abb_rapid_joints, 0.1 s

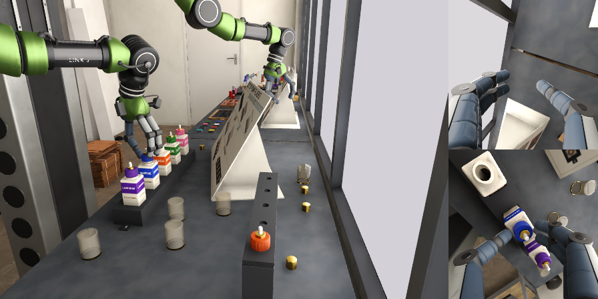R joints -53 -22 110 25 -93 77, 212 -29 132, 23 -10 -97, 88 -40 25, 33, tips 0 -26 145, 12 25 146, -12 25 146. L joints 37 34 49 -7 -103 -29, 554 559 180, 34 -1 -94, -93 -17 -34, 40, tips 0 29 146, 12 -28 147, -12 -28 147. Torso joints 819. Base. Camera 550 -711 377, -18 93 -32, 98 18 -2
T_ROB_R: MoveAbsJ [-52.7,-22.3,109.7,24.8,-92.8,77.3], vmax, fine, tool0;
T_ROB_R: g_MoveTo 33.5;
T_ROB_R: Set_thumb [0.0,-25.5,145.0];
T_ROB_R: Set_index [11.5,25.1,146.5];
T_ROB_R: Set_middle [-11.5,25.0,146.5];
T_ROB_L: MoveAbsJ [37.2,34.4,48.7,-6.5,-102.6,-29.3], vmax, fine, tool0;
T_ROB_L: g_MoveTo 39.9;
T_ROB_L: Set_thumb [0.0,28.9,145.5];
T_ROB_L: Set_index [11.5,-28.3,146.8];
T_ROB_L: Set_middle [-11.5,-27.9,146.7];
Set_torso [819.1];
Set_base [0.0,0.0,0.0];

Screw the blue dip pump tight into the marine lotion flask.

T_ROB_R: MoveAbsJ [-53.6,-21.4,109.0,16.9,-106.7,42.3], vmax, fine, tool0;
T_ROB_R: g_MoveTo 34.6;
T_ROB_R: Set_thumb [0.0,-26.5,145.0];
T_ROB_R: Set_index [11.5,25.6,146.4];
T_ROB_R: Set_middle [-11.5,24.6,146.4];
T_ROB_L: MoveAbsJ [37.3,34.4,48.8,-6.5,-102.6,-29.3], vmax, fine, tool0;
T_ROB_L: g_MoveTo 40.2;
T_ROB_L: Set_thumb [0.0,29.2,145.3];
T_ROB_L: Set_index [11.5,-28.5,147.1];
T_ROB_L: Set_middle [-11.5,-28.2,147.2];
